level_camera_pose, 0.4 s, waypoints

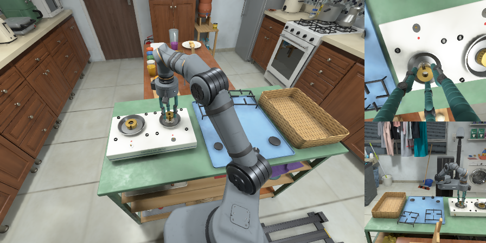R -67 549 566, 0 100 0, -74 0 -67, 44. Base. Head -10 47. Camera 668, 0 73 68, 100 0 0
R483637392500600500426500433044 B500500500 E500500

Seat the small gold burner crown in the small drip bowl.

R483638392500600500425500433040
